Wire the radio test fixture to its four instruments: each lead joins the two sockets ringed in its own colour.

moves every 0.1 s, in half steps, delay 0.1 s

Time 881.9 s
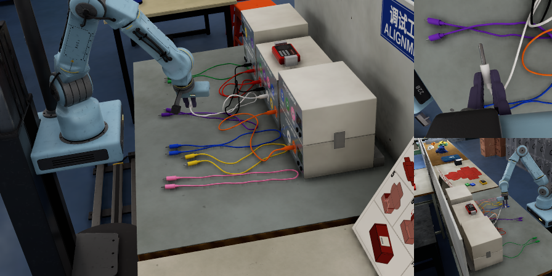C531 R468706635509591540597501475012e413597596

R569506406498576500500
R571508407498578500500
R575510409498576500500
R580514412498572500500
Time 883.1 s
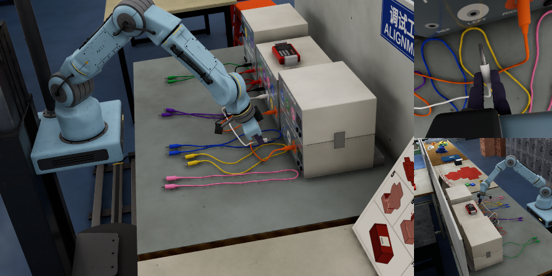C531 R522716590539592506513501401012e443616606

R509502505
hold
hold
R510498503
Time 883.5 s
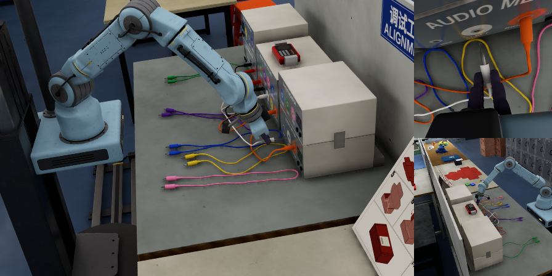C531 R524716591540592505512500401012e444616606

R520496505500498500500
R522498503
R520500503
R520500505
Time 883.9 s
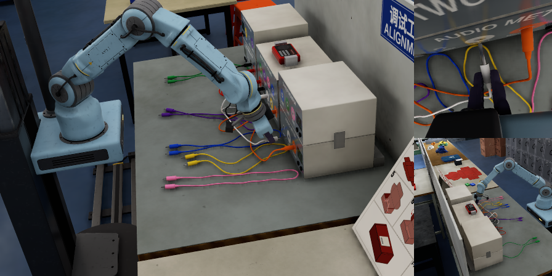C531 R528716591539592506513500401012e446619607

R522500505
R524500505
R524500503
R526500503
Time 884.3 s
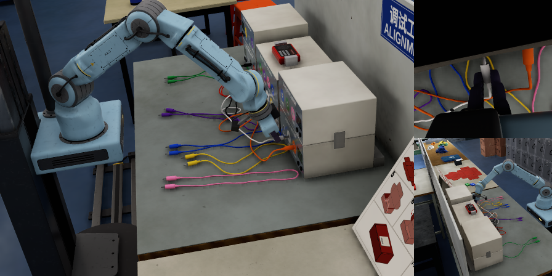C531 R532716592539592505513500401012e449621609

R526500503
R530500504
R530500504
hold
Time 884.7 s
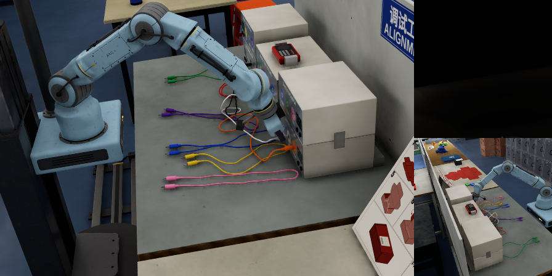C531 R536716592538592506513501401012e451624610

R520500503
hold
hold
R510500501
R500500502
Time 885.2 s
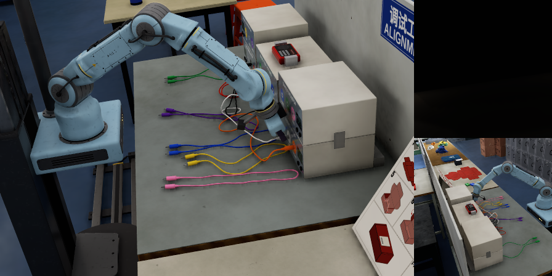C531 R536716592538592506513501401012e451624610

R498500502
hold
hold
R498498502500500500512
hold
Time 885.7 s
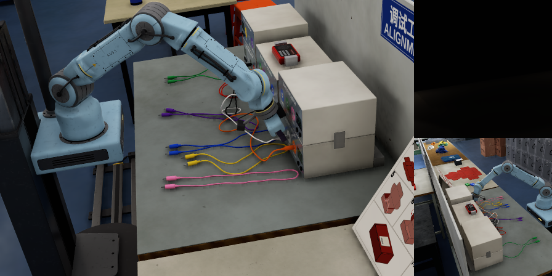C531 R536716592540592505513500401012e450623610

hold
hold
hold
hold
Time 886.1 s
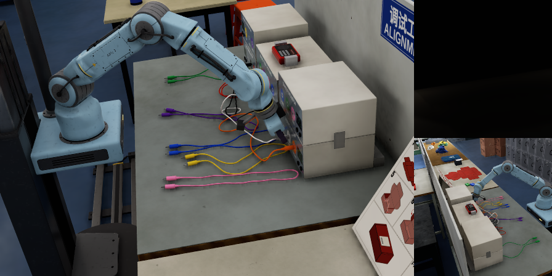C531 R535716593540592505513500401024e450623610

R490488499
R474474499
R452462496
R431458491
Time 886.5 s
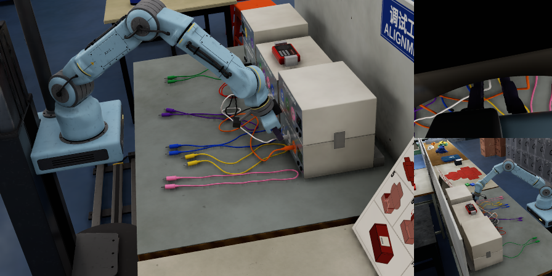C531 R530711592540592505513500401024e445616609

R407458487500508500500
R395464484500520500500
R401472483500546500500
R418484483500570500500
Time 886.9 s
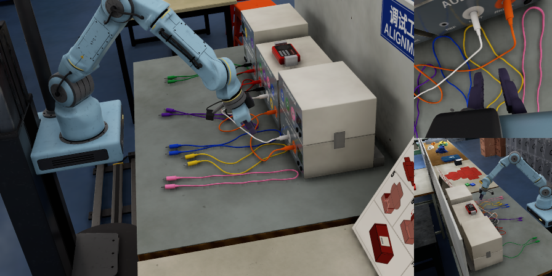C531 R509703588540591498494500400024e431601612

R437492488500576500500
R449494487502572502500
R457498488502572502500
R463500489500570502500
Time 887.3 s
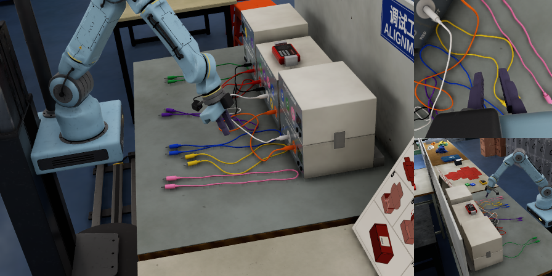C531 R496701586533592478443501418024e431596630

R467502492500570502500
R465502491500578502500
R463502491498582502500
R463504493498584502500e551558598
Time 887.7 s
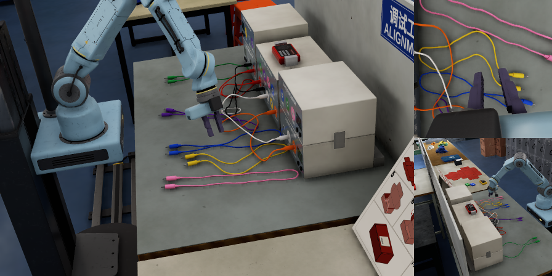C531 R488701584516592463408500461024e439602650

R463506493498590502500e555570588
R464508495500588502500e553574568
R460512495500588502500e552576547
R464516497500586502500
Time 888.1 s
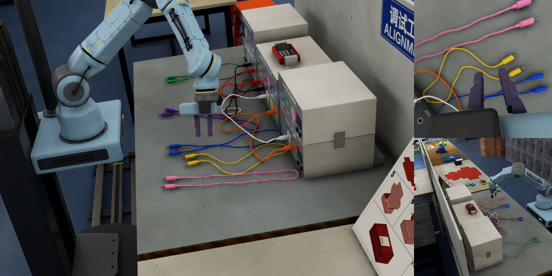C531 R479703583489592461404500528024e450617665

R466520497500586502500
R470522500500586502500
R474526501500586500500
R480528501500578500500
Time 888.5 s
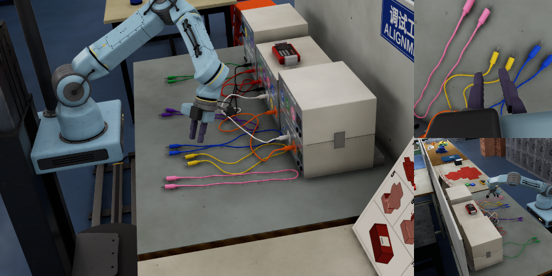C531 R472708582467591476441500581024e460632665

R484530502502568502500
R486530502502546500500
R488532500500526500500
R492520501500510500500
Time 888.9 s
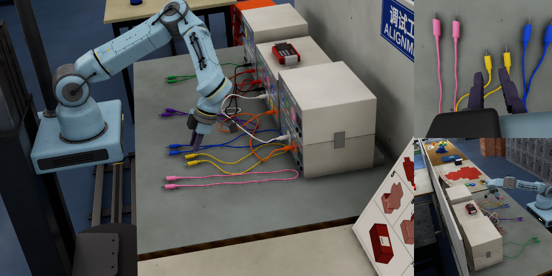C531 R469714583461591490475500597024e464640660

hold
R500500500500500500500
R500500500
R500502500
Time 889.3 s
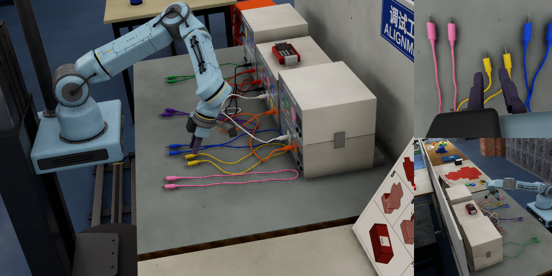C531 R469716583460591490476500597024e465640660

R494518497500498500500
R490538497
R492546497500498500500
R496542499
